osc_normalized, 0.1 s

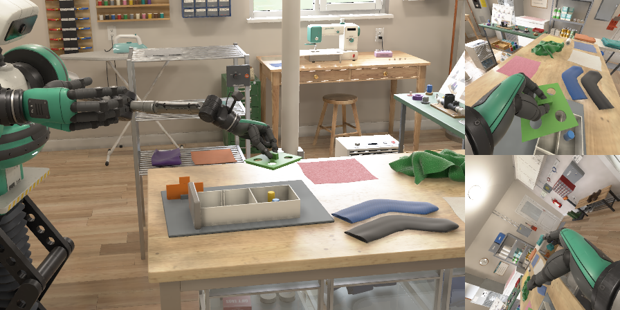R 393 -344 490, 67 74 7, 74 -67 -5, 96, tips 15 -12 123, 21 106 124, 4 106 125, -13 107 122, -28 104 102. L 672 300 159, 53 -40 -75, -62 -78 -3, 1, tips 15 -34 124, 16 -56 125, 7 -45 63, -10 -43 56, -22 -42 51. Base. Camera 735 -1391 713, -10 94 -31, 99 10 -2

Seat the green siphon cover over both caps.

[0.000, 0.000, 0.000, 0.000, 0.000, 0.000, -1.00, 0.000, 0.000, 0.000, 0.000, 0.000, 0.000, 0.000, 0.000, 0.000, 0.000, 0.000, 0.000, 0.000, 0.000, 0.000, 0.011, -0.084, -0.034, 0.008, -0.013, -0.108, 0.99, 0.000, 0.000, 0.000, 0.000, 0.000, 0.000, 0.000, 0.000, 0.000, 0.000, 0.000, 0.000, 0.000, 0.000, 0.000, 0.000, 0.000, 0.000]
